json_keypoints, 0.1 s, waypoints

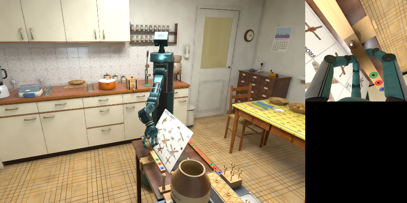R 674 46 867, 4 2 -100, -50 -86 -4, 19, tips 0 -9 145, 31 18 153, -8 5 147. Base. Camera 1755 281 1599, -92 -20 -34, -21 98 0
{"arm": {"points": [668.7, 44.0, 986.9, 683.7, 62.8, 867.8, 664.0, 28.9, 866.4], "thumb": [0.0, -8.5, 144.8], "index": [31.2, 18.0, 153.2], "middle": [-8.0, 4.6, 147.1]}, "base": [0.0, 0.0, 0.000]}

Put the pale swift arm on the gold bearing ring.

{"arm": {"points": [668.6, 43.7, 983.9, 680.2, 56.4, 864.4, 667.7, 34.8, 863.5], "thumb": [0.0, -2.9, 141.2], "index": [-5.9, -3.2, 133.1], "middle": [8.5, -4.8, 133.4]}, "base": [0.1, 0.0, 0.001]}
